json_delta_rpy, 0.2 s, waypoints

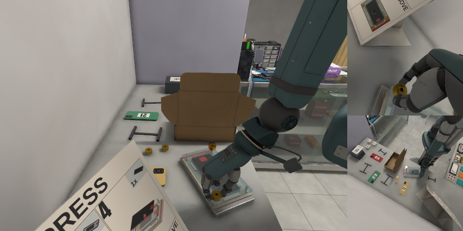R 260 381 55, 0 0 -100, 50 87 0, 9, tips 13 29 124, 17 64 126, 6 44 70. Base. Camera 78 664 452, 68 -55 -49, -62 -78 1

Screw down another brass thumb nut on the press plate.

{"arm": {"position": {"x": 0.3, "y": -0.7, "z": 0.3}, "rotation": {"roll": 0.0, "pitch": 0.0, "yaw": -0.1}, "grip": 0.08, "thumb": {"thumb_x": 2.9, "thumb_y": -1.5, "thumb_z": 0.0}, "index": {"index_x": -1.9, "index_y": 1.5, "index_z": 0.0}, "middle": {"middle_x": 0.0, "middle_y": 0.0, "middle_z": -0.8}}}
